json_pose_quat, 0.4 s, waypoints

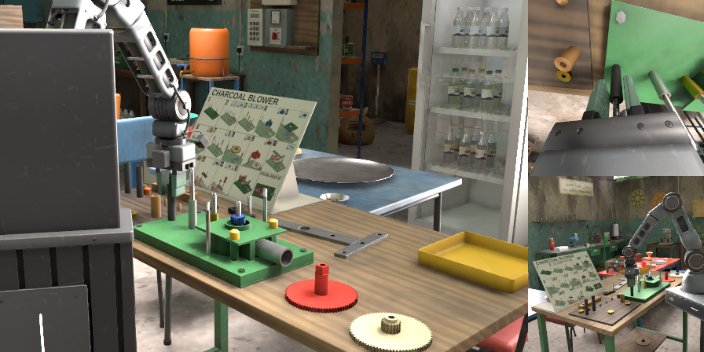R 324 -227 95, -1 0 -100, -64 -77 0, 25. Base. Camera -1087 -109 474, 95 -22 -24, -22 -97 1
{"arm": {"position": [0.324, -0.227, 0.095], "rotation": [0.001, 0.940, -0.340, -0.003], "gripper": 0.025}, "base": [0.000, 0.000, 0.000]}

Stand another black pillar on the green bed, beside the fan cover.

{"arm": {"position": [0.325, -0.226, 0.137], "gripper": 0.026}}
